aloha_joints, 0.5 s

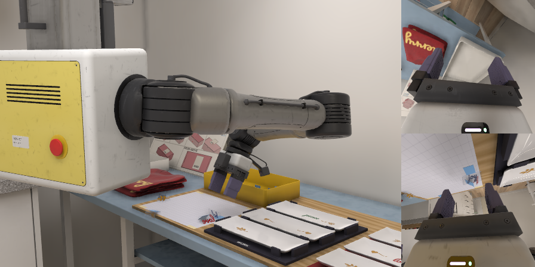R joints 84 38 -101 104 110 -78 -93, 425 -129 83, -43 19 -88, -44 -90 3, 64. L joints 77 82 -66 115 93 -100 34, 407 450 236, 0 0 -100, 0 100 0, 94. Torso joints 377. Base. Camera -752 -802 475, 83 53 -17, 53 -85 -1
[1.341, 1.424, -1.158, 2.014, 1.621, -1.753, 0.588, 1.00, 1.464, 0.666, -1.769, 1.818, 1.926, -1.359, -1.616, 0.68, 0.377, 0.000, 0.000, 0.000]

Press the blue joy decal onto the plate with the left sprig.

[1.344, 1.423, -1.156, 2.013, 1.623, -1.757, 0.588, 1.00, 1.414, 0.677, -1.776, 1.853, 1.904, -1.328, -1.692, 0.68, 0.376, 0.000, 0.000, 0.000]
